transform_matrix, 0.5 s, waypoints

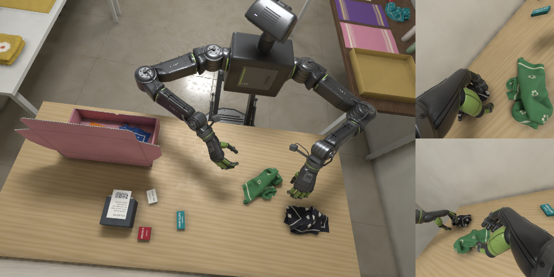R 484 -79 189, 1 88 -48, 100 -1 1, 38, tips 15 21 124, 21 73 125, 4 73 125, -13 74 121, -28 76 109. L 566 189 122, 4 -1 -100, -96 29 -4, 35, tips 15 -22 125, 21 -71 126, 4 -72 126, -12 -72 122, -28 -73 109. Base. Camera 835 -256 1082, -43 5 -90, -8 99 10
right matrix: -0.005 1.000 0.014 0.484 0.483 -0.010 0.876 -0.079 0.876 0.011 -0.483 0.189; gripper: 0.038; thumb: 0.015 0.021 0.124; index: 0.021 0.073 0.125; middle: 0.004 0.073 0.125; ring: -0.013 0.074 0.121; little: -0.028 0.076 0.109
left matrix: -0.292 -0.956 0.037 0.566 -0.956 0.292 -0.007 0.189 -0.004 -0.038 -0.999 0.122; gripper: 0.035; thumb: 0.015 -0.022 0.125; index: 0.021 -0.071 0.126; middle: 0.004 -0.072 0.126; ring: -0.012 -0.072 0.122; little: -0.028 -0.073 0.109
base: 0.000 0.000 0.000

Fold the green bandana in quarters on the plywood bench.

right matrix: -0.005 1.000 0.014 0.484 0.483 -0.010 0.876 -0.080 0.876 0.011 -0.482 0.189
left matrix: -0.074 -0.997 0.001 0.562 -0.997 0.074 0.003 0.156 -0.003 -0.001 -1.000 0.063; gripper: 0.033; thumb: 0.015 -0.023 0.125; index: 0.021 -0.070 0.126; middle: 0.004 -0.070 0.125; ring: -0.012 -0.071 0.122; little: -0.028 -0.072 0.109
